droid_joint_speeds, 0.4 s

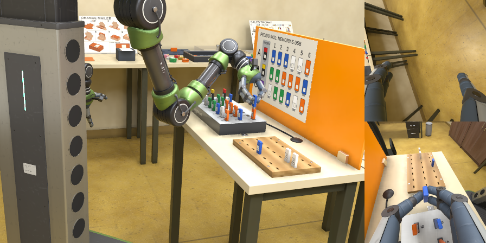R joints 22 18 111 122 103 -16, 375 -534 896, -69 -38 -62, -55 83 9, 5, tips 0 -11 145, 12 11 146, -12 11 146. L joints 0 -8 119 0 -104 0, 510 221 700, 72 0 -69, -69 0 -72, 126, tips 0 75 145, 12 -74 147, -12 -74 147. Torso joints 458. Base. Camera -1029 -807 1263, 89 34 -31, 38 -93 5

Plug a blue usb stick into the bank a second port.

[-0.35, 0.40, -0.54, -0.14, 0.18, 0.27, 1.00, 0.000, 0.000, 0.000, 0.000, 0.000, 0.000, 0.000, 0.000, 0.000, 0.00, 0.00, 0.00, 0.00, 0.00, 0.00, 0.00, 0.000, 0.000, 0.000, 0.000, 0.000, 0.000, 0.000, 0.000, 0.000, 0.000, 0.000, 0.000, 0.000]
